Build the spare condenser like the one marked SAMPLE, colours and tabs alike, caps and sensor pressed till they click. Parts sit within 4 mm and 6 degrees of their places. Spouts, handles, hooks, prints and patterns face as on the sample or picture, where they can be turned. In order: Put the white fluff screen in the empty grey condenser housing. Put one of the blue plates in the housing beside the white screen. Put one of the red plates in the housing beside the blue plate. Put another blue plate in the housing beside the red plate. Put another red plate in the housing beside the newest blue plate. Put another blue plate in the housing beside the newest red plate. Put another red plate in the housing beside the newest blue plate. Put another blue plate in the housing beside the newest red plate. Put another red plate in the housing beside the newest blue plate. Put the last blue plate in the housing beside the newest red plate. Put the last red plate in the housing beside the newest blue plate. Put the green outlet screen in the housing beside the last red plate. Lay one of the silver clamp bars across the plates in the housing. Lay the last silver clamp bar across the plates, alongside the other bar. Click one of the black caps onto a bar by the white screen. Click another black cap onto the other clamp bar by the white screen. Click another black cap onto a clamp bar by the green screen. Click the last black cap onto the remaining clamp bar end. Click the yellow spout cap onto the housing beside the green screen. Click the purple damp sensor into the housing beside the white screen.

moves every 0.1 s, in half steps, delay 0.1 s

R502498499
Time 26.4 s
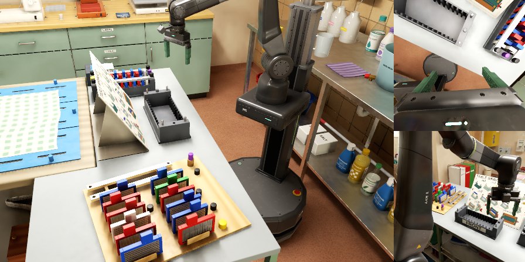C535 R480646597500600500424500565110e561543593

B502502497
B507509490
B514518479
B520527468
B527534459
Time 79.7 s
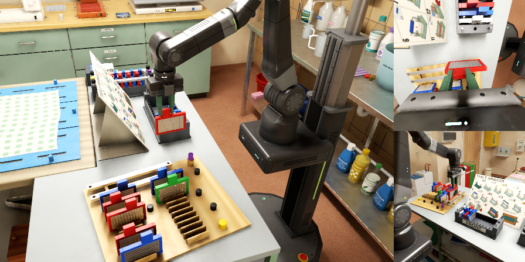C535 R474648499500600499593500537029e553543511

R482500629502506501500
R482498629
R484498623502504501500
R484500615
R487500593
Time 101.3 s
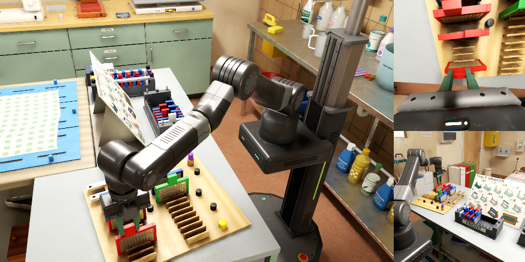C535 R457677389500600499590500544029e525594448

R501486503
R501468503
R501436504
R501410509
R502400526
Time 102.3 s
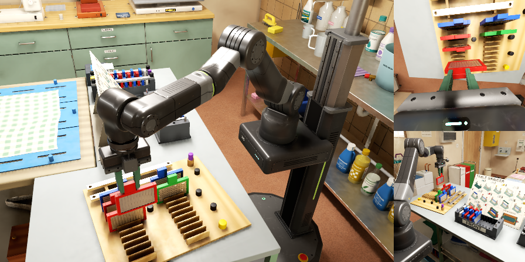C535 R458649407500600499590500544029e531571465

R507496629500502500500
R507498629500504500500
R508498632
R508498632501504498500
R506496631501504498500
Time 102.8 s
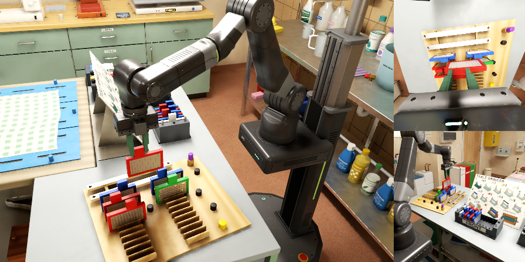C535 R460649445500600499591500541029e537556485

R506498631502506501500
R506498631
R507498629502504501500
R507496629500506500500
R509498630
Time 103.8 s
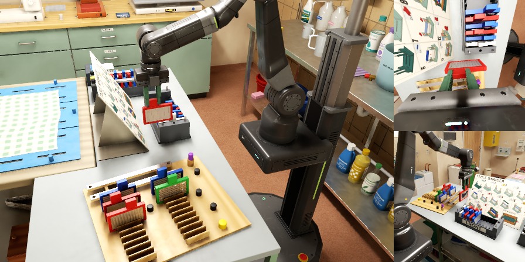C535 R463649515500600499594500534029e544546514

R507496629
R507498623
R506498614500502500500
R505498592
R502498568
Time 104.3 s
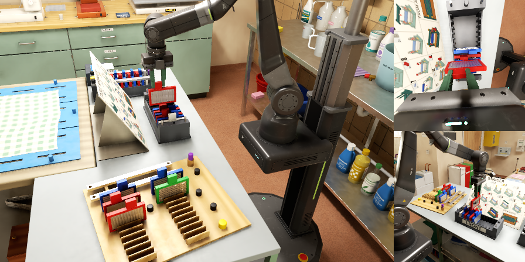C535 R464649544500600499595501533029e543546525

R502498539
R502498518503500499500
hold
hold
hold
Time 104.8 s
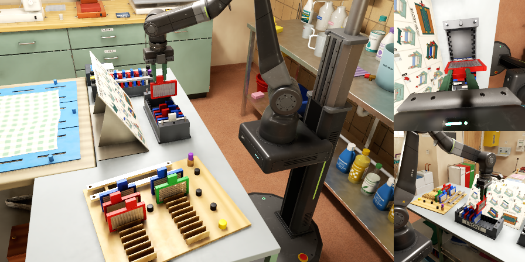C535 R464649552500600500595500533029e542547526

hold
hold
R504500495
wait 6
R503504499
R503516499499502502500
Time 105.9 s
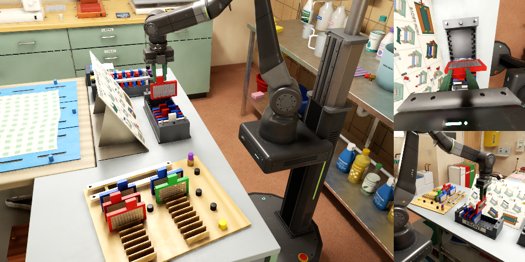C535 R464649551500600500595500532029e542547526

R503538499
R502558501
R500568500
R503570499
R503566499
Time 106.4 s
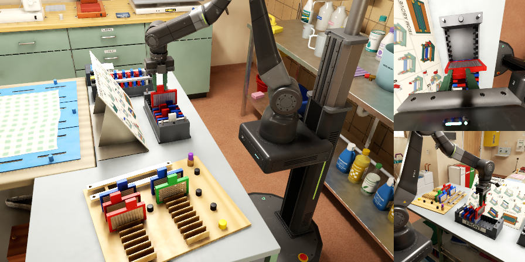C535 R464663551500600499595500532029e535550527

R503556499
R503542499
R503528499
R503514499
R503506499
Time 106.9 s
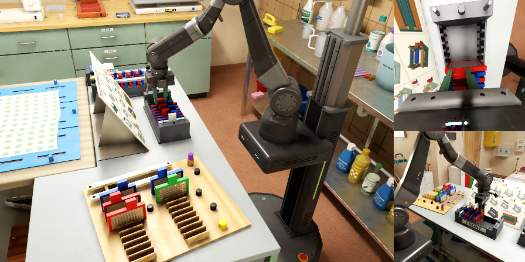C535 R464675551500600499595500532029e528554528

hold
hold
R503498499500500500513
hold
hold
hold
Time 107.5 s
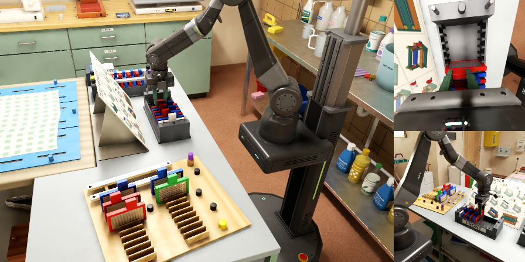C535 R464676551500600500595500532042e528554528

R502490501
R502478501
R502460494
R499446483
R496450461
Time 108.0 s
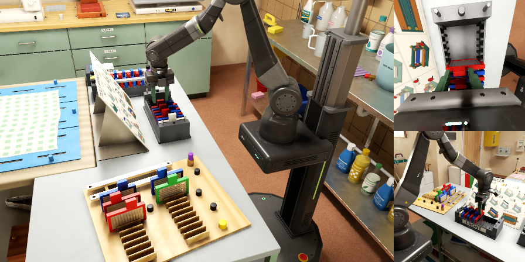C535 R464670551500600499595500532042e533551527

R493468434500498500500
R487484407
R484492387500498500500
R483498376500496500500
R484500372500496500500
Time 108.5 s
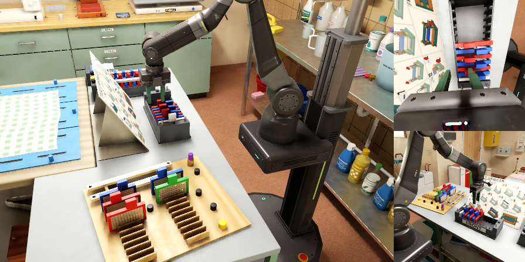C535 R460664528500600500594500533042e534550516

R482500372500494500500
R482498372497494501500
R482498372497494501500
R482498372500494500500
R482500372500494500500
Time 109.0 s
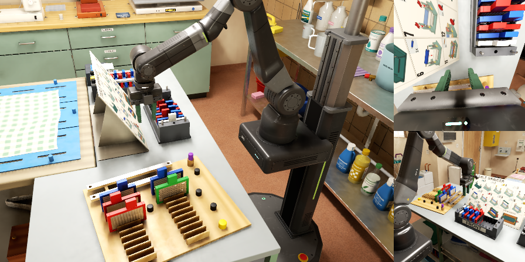C535 R455664493500600500592500538042e531554501

R482500373497494501500
R484498374497494501500
R482498373498494499500
R482500373
R481504375500498500500
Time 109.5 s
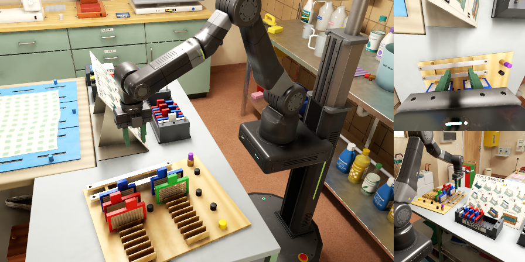C535 R449664455500600500590500543042e526563485

R484508385499498502500
R486516398497498501500
R490520423
R493520451498498499500
R496514475
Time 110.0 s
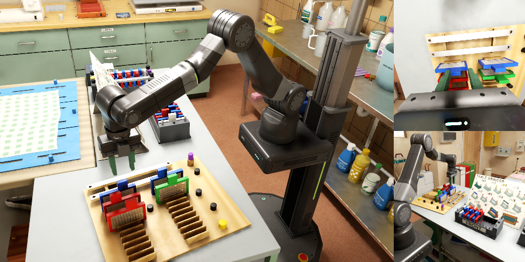C535 R446668432500600500590500544042e521574471

R499508491
hold
R501500503
hold
hold
hold
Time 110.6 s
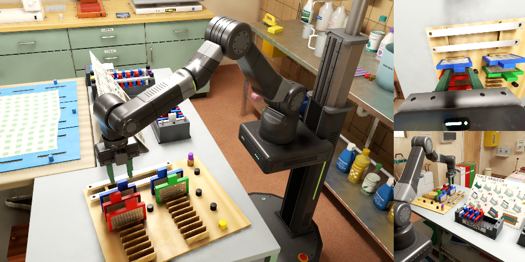C535 R445670429500600500589500545042e521575470

hold
R503496505
hold
R501498504
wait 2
R501506503
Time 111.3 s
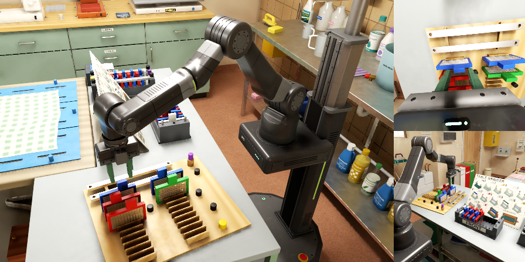C535 R445670430500600500589500545042e521575470

R501514503
R501526503
R501530503
R501524503
R502512501499500502460
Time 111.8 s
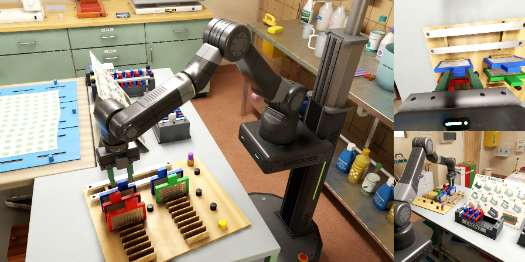C535 R445676430500600500589500545042e519577469

R502504501500500500460
R501500503500500500460
R501498503
R501498503500500500471
hold
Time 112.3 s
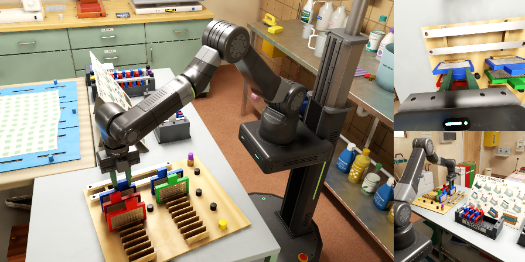C535 R445677430500600500589500545029e519577469

R501496503
R501486503
R501468503
R503438503
R506412506
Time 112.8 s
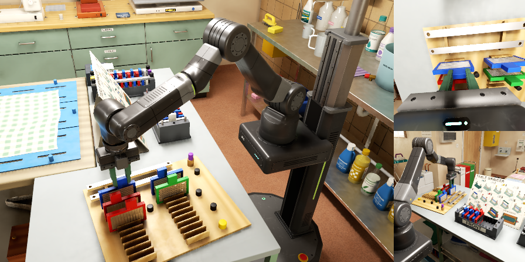C535 R445668430500600500589500545029e521575470

R513402519
R521410539
R535430565
R544450589500502500500
R548472607
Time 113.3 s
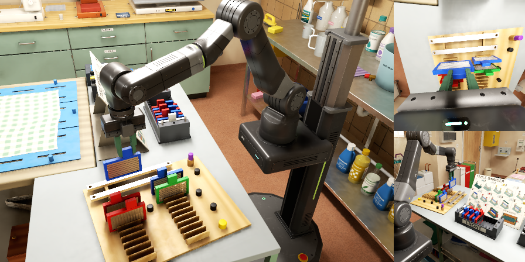C535 R453649446500600499590500544029e531561482

R547488617500502500500
R543496622500504500500
R540498624500506500500
R533498625503506499500
R529498626503504499500
